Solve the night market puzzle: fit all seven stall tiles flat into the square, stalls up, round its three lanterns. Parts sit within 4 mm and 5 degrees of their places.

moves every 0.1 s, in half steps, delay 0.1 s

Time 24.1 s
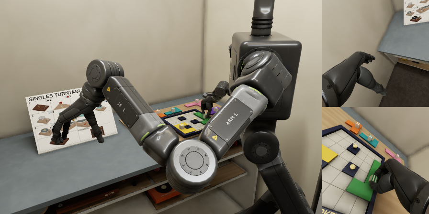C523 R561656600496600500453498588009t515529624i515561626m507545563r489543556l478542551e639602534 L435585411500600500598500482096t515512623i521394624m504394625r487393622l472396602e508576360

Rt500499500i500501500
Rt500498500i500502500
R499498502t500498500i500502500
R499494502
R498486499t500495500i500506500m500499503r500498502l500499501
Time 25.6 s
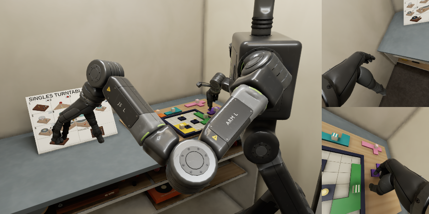C523 R570646613498600501515499599019t515523624i515571626m506543574r490541565l478539559e625613536 L435585411500600500598500482096t515512623i521394624m504394625r487393622l472396602e508576360

R540498560499584497500r500499501e414532540
R540500560499582497500e415524549
R538500557499582497500e417514556
R536500552498576499500e427506558
R530500545498564499500
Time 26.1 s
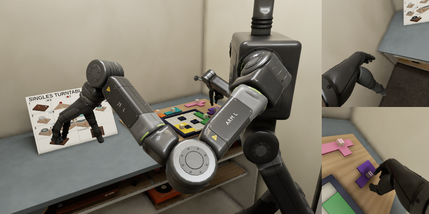C523 R579646626499600500571500570019t515523624i515571626m506543574r490540566l478539559e608618545 L435585411500600500598500482096t515512623i521394624m504394625r487393622l472396602e508576360

R522508532499544497500
R511518515501524498500
R505522504
R500522500
hold
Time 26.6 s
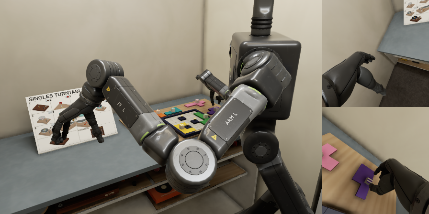C523 R583650632500600500588500548019t515523624i515571626m506543574r490540566l478539559e598618552 L435585412500600500598500482096t515512623i521394624m504394625r487393622l472396602e508576360

R498504499
R500500500
hold
hold
R501510498
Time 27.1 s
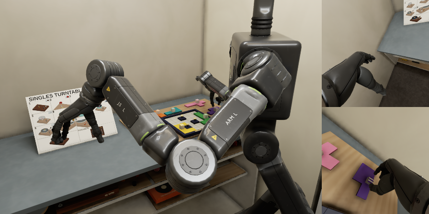C523 R583651632500600500588500548019t515523624i515571626m506543574r490540566l478539559e598618551 L435585411500600500598500482096t515512623i521394624m504394625r487393622l472396602e508576360

R501522498i500498499
R501532498t500504500i500494499m500500499r500500499l501500500
R500530500t500502500i500497500m500501500r501500500
R498522499t500504500i500497500
R498512499t500504500i500496500m500500501r500500501
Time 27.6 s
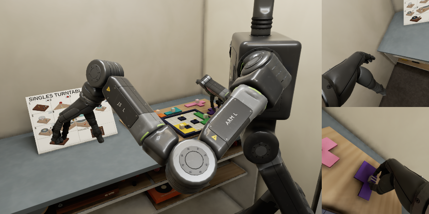C523 R583657632500600500588500548014t515526624i515567625m506544574r490540566l479539559e598619550 L435585411500600500598500482096t515512623i521394624m504394625r487393622l472396602e508576360

hold
R500502500t500504500i500496500
Rt500499500i499500500
Rt500505499i500495499m500500499r500500499
Rt501511497i502490497m500500497r500500497l500500498
Rt501514496i502487496
Rm500500497r500500497l501500497
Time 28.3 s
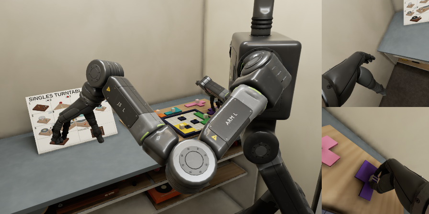C523 R583659632500600500588500548008t515530624i515563625m507544573r490540565l479539559e597619549 L435585411500600500598500482096t515512623i521394624m504394625r487393622l472396602e508576360

R500488500t501514496i502486496m500500497r500500497
R500472500m500500497r500500497l501501498
R500450500m500500497r500500497l500500498
R497432497500496500500m500500497r500500497l500500498e511490517
R487432495500482500500
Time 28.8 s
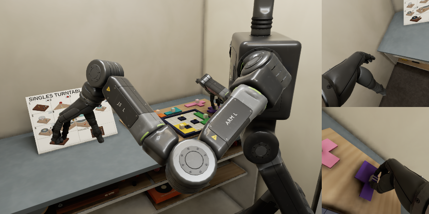C523 R583652632500600500588500548008t515530624i516562625m507544568r490540560l479539554e598618551 L435585412500600500598500482096t515512623i521394624m504394625r487393622l472396602e508576360

R469450491500462500500m500500497r500501498l500501498
R452472484500442500500
R440488478500426500500m500500497r500501498
R433496475500416500500e559490479
R430498476501412503500m500501498r499501499l500501499e563484487
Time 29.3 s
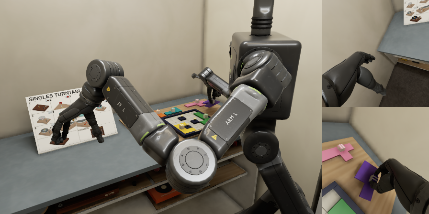C523 R573643628500600500558500582008t515530624i516562625m507544564r490541557l479540552e608617548 L435585411500600500598500482096t515512623i521394624m504394625r487393622l472396602e508576360

R429498478501412503500e560478495
R429498478501412503500e554474503
R429498478499412502500r500502499l500501499e552468515
R427498477499410502500e547462528
R429498478499412504500e541458539
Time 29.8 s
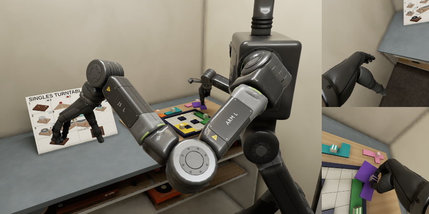C523 R557644623499600500492500600008t515530624i516562625m507545562r490542556l478542551e619612549 L435585411500600500598500482096t515512623i521394624m504394625r487393622l472396602e508576360

R429498478499412504500e534452551
R429498478499412504500
R429498480499412502500
R427498479499410502500
R427498479499410504500
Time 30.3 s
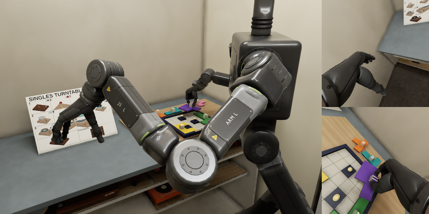C523 R539644616499600498425501566008t515530624i516562625m507545562r490543556l478542550e626599563 L435585411500600500598500482096t515512623i521394624m504394625r487393622l472396602e508576360

R427496479499412504500
R429496480499412502500e438460575
R429496480497414501500e420474564
R429496480497414501500e406484557
R437496481499424502500
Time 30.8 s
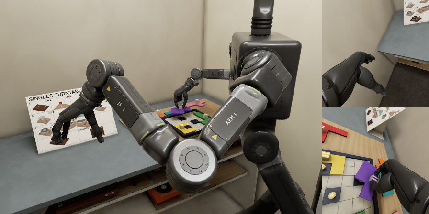C523 R521644610501600497400500495008t515530624i516562625m507545562r490543556l478542550e614588582 L435585412500600500598500482096t515512623i521394624m504394625r487393622l472396602e508576360

R454500487499442502500
R471510491499464502500
R489526496500484500500
R500536496
R503534499
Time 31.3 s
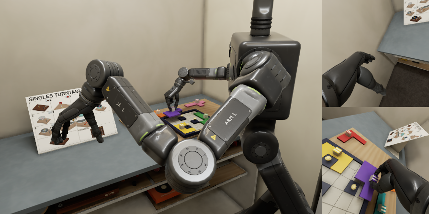C523 R511648607502600496412500452008t515530624i516562625m507545562r490543556l478542550e596589588 L435585412500600500598500482096t515512623i521394624m504394625r487393622l472396602e507576360

R501522498
hold
hold
hold
hold
hold
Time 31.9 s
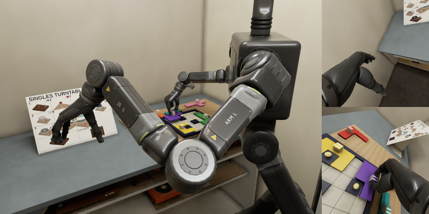C523 R511652607502600496412500452008t515530624i516562625m507545562r490543556l478542550e596590587 L435585412500600500598500482096t515512623i521394624m504394625r487393622l472396602e508576360

hold
R501496498
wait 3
R503502499499500502500
R504506500497502503500
R503506499497502503500
R500504500
R501504498
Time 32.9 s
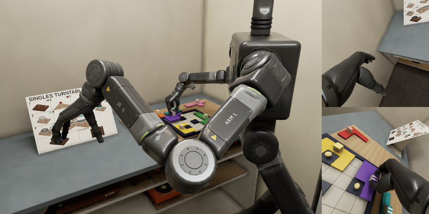C523 R511653607500600495412498453008t515530624i516562625m507545562r490543556l478542550e596591586 L435585412500600500598500482096t515512623i521394624m504394625r487393622l472396602e508576360

R501504498
R501504498
R501504498
R501502498
hold
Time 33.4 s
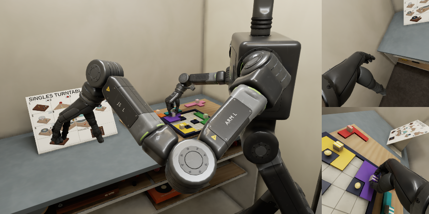C523 R511655607500600495412498453008t515530624i516562625m507545562r490543556l478542550e596592586 L435585412500600500598500482096t515512623i521394624m504394625r487393622l472396602e508576360

hold
hold
R500500500
R500502500500502500500t503513496
R500504500
R501504498t501510498i501490497
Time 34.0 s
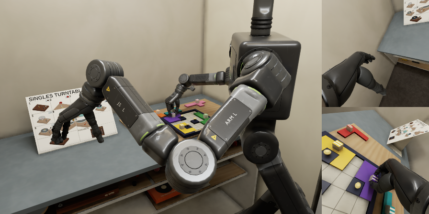C523 R511656607500600495411498454008t516531624i516562625m507545562r490543556l478542550e595593585 L435585412500600500598500482096t515512623i521394624m504394625r487393622l472396602e508576360

R501502498t500503499i500497499
R500502500t499500500i500501500
R500500500t500499500i500501500
Rt500498500i500502500
R501496498t500498500i500502500
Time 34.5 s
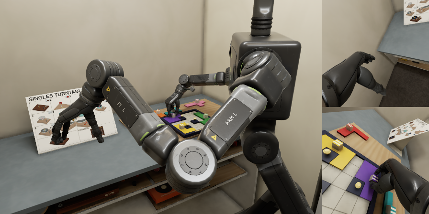C523 R511656607500600495411498454011t515529624i515564626m507545562r490543556l478542550e595593585 L435585412500600500598500482096t515512623i521394624m504394625r487393622l472396602e508576360

R501494498
R501484498t500496500i500505500m500499504r500499502l500499501
R500476500m500498507r500498506l501498505
R500464500m500499509r500499504l500498504
R497456501500504500500r500497504l501499505
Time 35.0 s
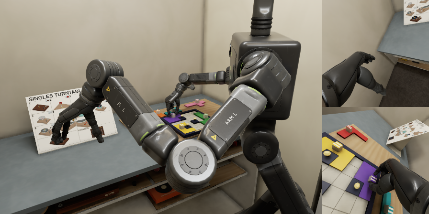C523 R511653608500600495411498454017t515524624i515570625m507543568r490541560l478540554e596592586 L435585412500600500598500482096t515512623i521394624m504394625r487393622l472396602e508576360

R490458509500518500500t500499500m499501504r500498504l501499504
R480468520502536501500m499500502l501499504
R467482532503558499500m500500502l500500502
R454492543503574499500r500501502l500500501
R448498549503584499500
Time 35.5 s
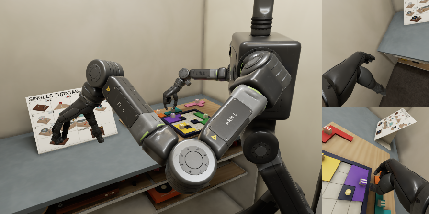C523 R505646614499600496401499489018t515523624i515570626m506543574r490540565l479539559e597589588 L435585412500600500598500482096t515512623i521394624m504394625r487393622l472396602e508576360

R446498548504586500500
R446498548504588500500
R446496548503586499500
R451498546503580497500
R457498540503570497500
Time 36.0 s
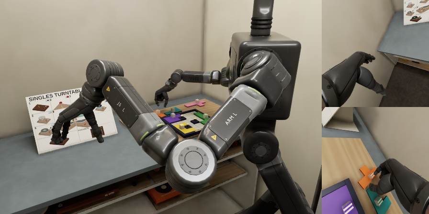C523 R491646627499600498419500559019t515523624i515570626m507543574r490540566l479539559e585595585 L435585412500600500598500482096t515512623i521394624m504394625r487393622l472396602e508576360

R471508526503548499500
R486518514503526499500
R497524503
R500522500
R503512499
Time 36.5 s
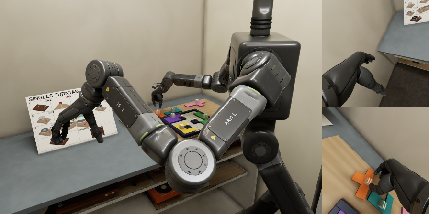C523 R487649630500600500435500576019t515523624i515570626m507543574r490540566l479539559e576599581 L435585412500600500598500482096t515512623i521394624m504394625r487393622l472396602e508576360

hold
hold
R501498498
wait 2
R501510498
R501522498i500499500
R501530498t500505499i500495499m500500499
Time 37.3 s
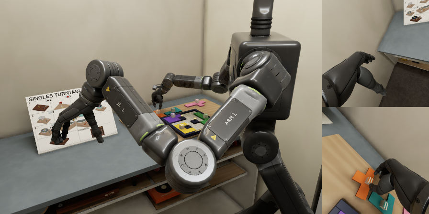C523 R487652630500600500434500576019t515523624i515570626m507543574r490540566l479539559e576599580 L435585412500600500598500482096t515512623i521394624m504394625r487393622l472396602e508576360

R503528499t500502500i499497500m499500500
R503522499t500504500i499496500
R503512499i500496500m500500501
Rt500503500i500495500
R501500498t500503500i501495500
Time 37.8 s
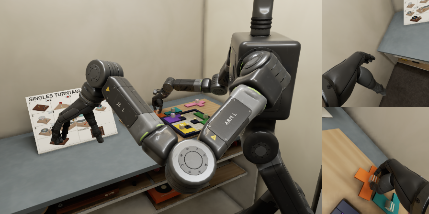C523 R487658630500600500434500575011t515528624i515565625m506543574r490540566l479539559e574601579 L435585412500600500598500482096t515512623i521394624m504394625r487393622l472396602e508576360

Rt500504500i501495500
Rt500502500i500496499
Rt501507498i501492497m500500498r500500498l500500499
R502498501t501513496i502487495m500500497r500500497l501500497
Rt501514496m500500497r500500497
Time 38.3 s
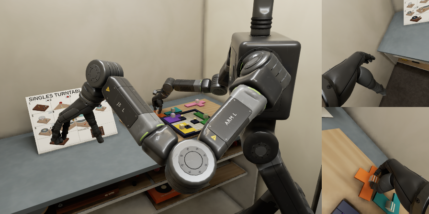C523 R487659630500600500434500575009t515529624i515562625m506543573r490540565l479539559e574601578 L435585412500600500598500482096t515512623i521394624m504394625r487393622l472396602e508576360

R502488501t501515496i502487496m500500497r500500497l501501497
R501470498m500500497r500500497
R503448497t502514496m500500497r500500497l500500498
R506430496m500500497r500500497l500500498
R525432490500502500500
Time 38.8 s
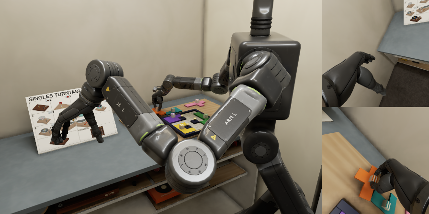C523 R488650630500600500434500575008t515530624i515562625m507544568r490540559l479540554e577599581 L435585412500600500598500482096t515512623i521394624m504394625r487393622l472396602e508576360

R551450478499506502500m500500497r500501498l500501498
R579472466497508501500
R600488454498510499500m500500497r500501498l500501498
R613494450498512499500
R616498447500512500500
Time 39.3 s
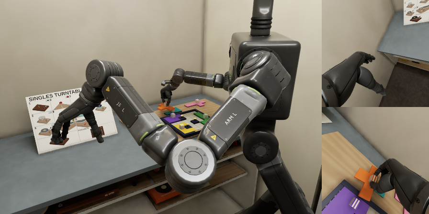C523 R504643623499600500439500579008t515530624i515562625m507544564r491541557l478541551e592598581 L435585412500600500598500482096t515512623i521394624m504394625r487393622l472396602e508576360

R613498449500512500500m500501499r499502499l500501500
R615500449498512499500
R614500451497512501500
R612500452497512501500
R598502456500510500500
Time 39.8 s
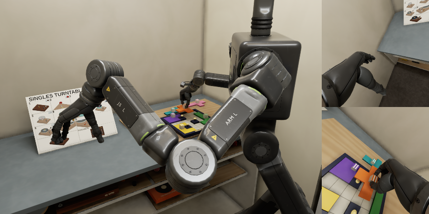C523 R536643609498600499449500586008t515530624i515562625m507545563r490543556l478542551e625598565 L435585412500600500598500482096t515512623i521394624m504394625r487393622l472396602e508576360

R575504466501508498500
R544516480
R518530492
R503538497
R500536500
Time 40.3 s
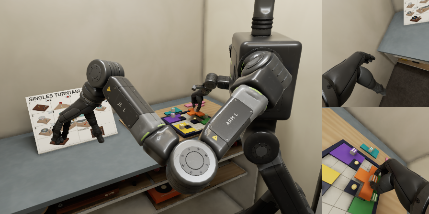C523 R547647604498600499452500588008t515530624i515562625m507545563r490543556l478542551e634598556 L435585411500600500598500482096t515512623i521394624m504394625r487393622l472396602e508576360

R498524499
R498510499
hold
R500498500
hold
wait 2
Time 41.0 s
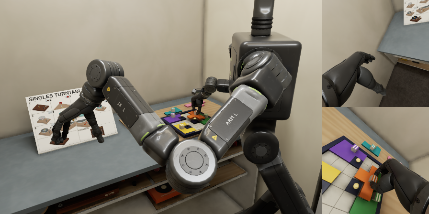C523 R547651604498600499452500588008t515530624i515562625m507545563r490543556l478542551e633600554 L435585411500600500598500482096t515512623i521394624m504394625r487393622l472396602e508576360

R497500501
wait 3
R500502500
R499506502502500501500
R499508502
R500508500
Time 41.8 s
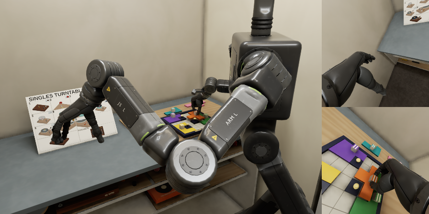C523 R547652605498600500452500588008t515530624i515562625m507545563r490543556l478542551e633600554 L435585411500600500598500482096t515512623i521394624m504394625r487393622l472396602e508576360

R500506500
R500506500e503494503
R500504500e500494504
R500504500e501498503
Re501502498
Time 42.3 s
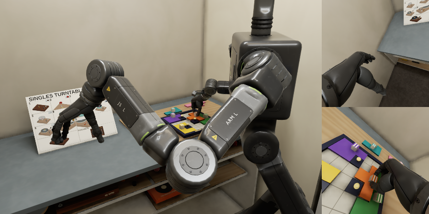C523 R547654605498600500452499588008t515530624i515562625m507545563r490543556l478542551e633600554 L435585411500600500598500482096t515512623i521394624m504394625r487393622l472396602e508576360

R498500499
hold
hold
hold
R501502498
R501504498
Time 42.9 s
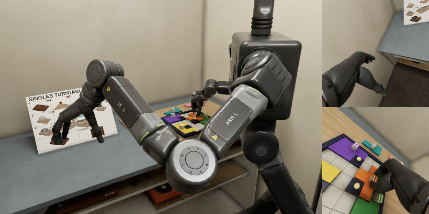C523 R547655605498600500452499588008t515530624i515562625m507545563r490543556l478542551e633600553 L435585411500600500598500482096t515512623i521394624m504394625r487393622l472396602e508576360

R501504498
R500504500t501510497i502490497
R500504500t500503499i500497499
Rt500499500i500501500
Rt500499500i500501500
R500500500t500498500i500502500
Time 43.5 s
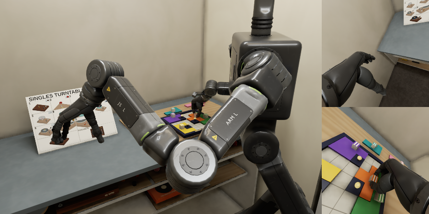C523 R547656604498600500452499588010t515528624i515563625m507545563r490543556l478542551e633600553 L435585411500600500598500482096t515512623i521394624m504394625r487393622l472396602e508576360

R500498500t500498500i500502500
R500494500t500498500
R498484499t500496500i500505500m500499503r500499502l500499501
R498474499t500497500m500500506r500498506l501498505
R498458499i500504500m500500506r500500505l500499503
R500450500m499500506r500499503l501499505
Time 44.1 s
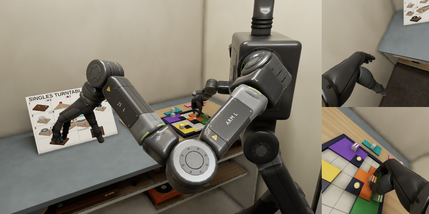C523 R547653604498600500452499588017t515524624i515569625m507544566r490541558l478541553e633600553 L435585411500600500598500482096t515512623i521394624m504394625r487393622l472396602e508576360

R498452499m499499505r500500502l501499504
R498464499m500500502r500500502
R500480500m500500502r500500502l500500502
Rm500500502r500500502l500500501
Rr500500502
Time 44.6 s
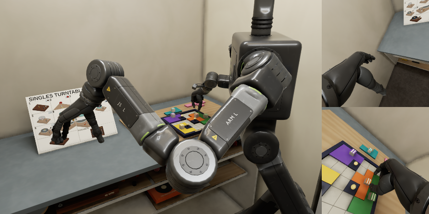C523 R547644604498600500452499588018t515524624i515571625m506544573r490541563l479539559e635597556 L435585411500600500598500482096t515512623i521394624m504394625r487393622l472396602e508576360

hold
Rr500499501
Rr500499501
R497498501
Re502504507 L498498499e496504500
Re504508508 Le493510502
Re504514508 Le490512503
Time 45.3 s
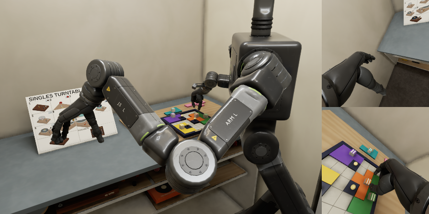C523 R547644604498600500452499588018t515524624i515571625m506543574r490540566l479539559e635597556 L435585411500600500598500482096t515512623i521394624m504394625r487393622l472396602e507577360

Re502516507 Le490514505
Re501518509 L500498500e488516504
Re503520510 Le487518506
R500496500e502524511 Le485520507
Re502526511 Le483522506
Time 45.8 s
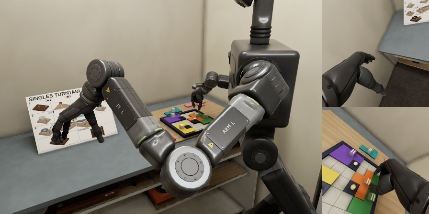C523 R547644604498600500452499588018t515524624i515571625m506543574r490540566l479539559e635601558 L435585411500600500598500482096t515512623i521394624m504394625r487393622l472396602e505580361

Re501528513 Le480522507
Re499530515 Le480522507
Re497532514 Le478524509
Re497532514 L498498499e477524511
Re497530514 Le477524511
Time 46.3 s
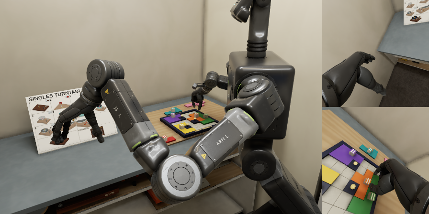C523 R547644604498600500452499588018t515524624i515571625m506543574r490540566l479539559e635609561 L435585411500600500598500482096t515512623i521394624m504394625r487393622l472396602e500586362

Re495530513 Le477522511
Re495530513 Le477520511
Re495530513 Le477520511
Re493530512 Le477522511
Re493530512 Le477520511
